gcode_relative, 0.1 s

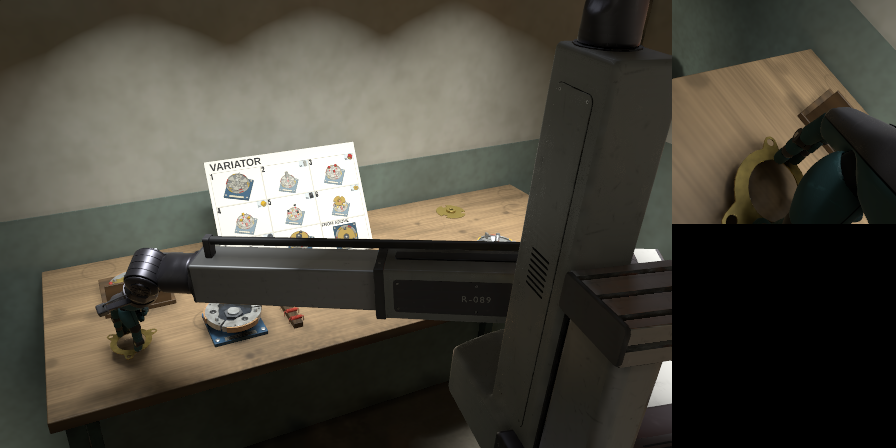R 442 781 894, -2 -1 -100, 88 48 -2, 59, tips 15 10 123, 23 78 124, 7 89 123, -9 30 71, -17 30 62. Base. Camera -611 586 1674, 87 -19 -46, -21 -98 2

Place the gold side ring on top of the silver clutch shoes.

G91 G1 X4.1 Y-16.3 Z17.3 A0.0 B0.1 C-3.5 S43.3
M100 (ring) 0.0 -0.3 -1.0
M100 (little) 0.2 -0.5 -1.5
